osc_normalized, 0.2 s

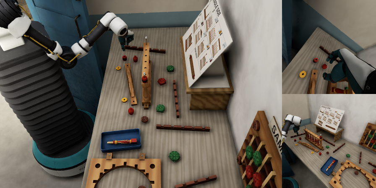R 527 -186 157, -1 1 -100, 67 74 0, 41, tips 15 18 125, 24 75 126, 6 75 125, -10 40 66, -22 39 60. Base. Camera 42 -1302 1024, 31 61 -73, 86 -51 -6

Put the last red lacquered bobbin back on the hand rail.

[0.037, 0.168, -0.194, -0.012, -0.003, 0.223, 0.14, 0.000, 0.000, 0.000, 0.000, 0.000, 0.000, 0.000, 0.000, 0.000, 0.000, 0.000, 0.000, 0.000, 0.000, 0.000, 0.000, 0.000, 0.000]
